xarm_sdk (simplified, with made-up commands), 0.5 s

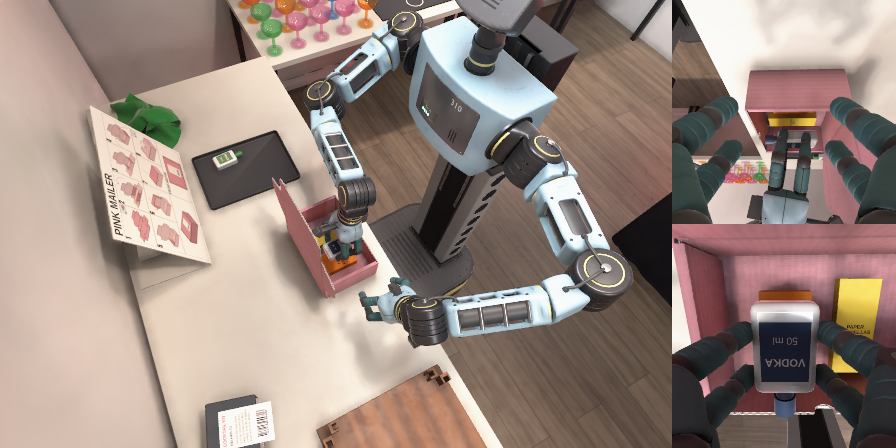R 456 93 921, 16 0 -99, -4 -100 0, 40, tips 18 -27 130, 19 29 131, -19 29 131, -19 -28 131. L 451 271 970, -4 -57 -82, 100 -8 0, 63, tips 19 40 131, 19 -40 131, -19 -40 131, -19 41 132. Base. Camera 723 493 1886, -26 -42 -87, -86 50 2
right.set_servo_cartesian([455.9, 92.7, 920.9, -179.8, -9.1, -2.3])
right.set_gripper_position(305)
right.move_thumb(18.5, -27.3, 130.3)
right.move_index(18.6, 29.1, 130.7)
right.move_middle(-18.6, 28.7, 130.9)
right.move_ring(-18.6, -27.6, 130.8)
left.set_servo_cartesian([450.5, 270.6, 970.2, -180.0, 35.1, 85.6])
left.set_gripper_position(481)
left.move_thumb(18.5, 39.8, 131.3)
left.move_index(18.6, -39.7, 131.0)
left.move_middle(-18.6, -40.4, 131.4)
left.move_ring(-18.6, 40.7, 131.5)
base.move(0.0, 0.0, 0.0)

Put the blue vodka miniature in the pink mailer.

right.set_servo_cartesian([459.1, 91.9, 863.0, -179.8, -9.2, -2.2])
right.set_gripper_position(193)
right.move_thumb(18.5, -13.1, 126.2)
right.move_index(18.6, 6.0, 124.0)
right.move_middle(-18.6, 5.7, 123.3)
right.move_ring(-18.6, -5.2, 123.3)
left.set_servo_cartesian([450.8, 270.5, 970.2, -180.0, 35.0, 85.6])
left.set_gripper_position(488)
left.move_thumb(18.5, 40.5, 131.2)
left.move_index(18.6, -40.0, 131.0)
left.move_middle(-18.6, -40.8, 131.2)
left.move_ring(-18.6, 40.5, 131.5)
